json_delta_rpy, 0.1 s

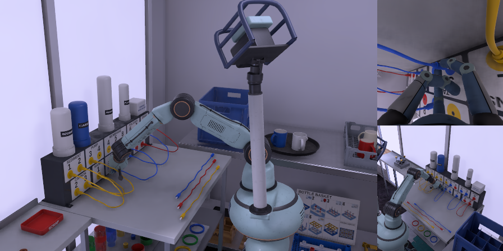R 674 42 41, 47 -52 -71, 88 28 38, 18, tips 0 28 101, 12 1 145, -11 1 144. Base. Camera -283 1545 889, 33 -88 -33, -93 -36 2

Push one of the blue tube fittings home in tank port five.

{"arm": {"position": {"x": 2.3, "y": -2.0, "z": -0.2}, "grip": 0.03}}
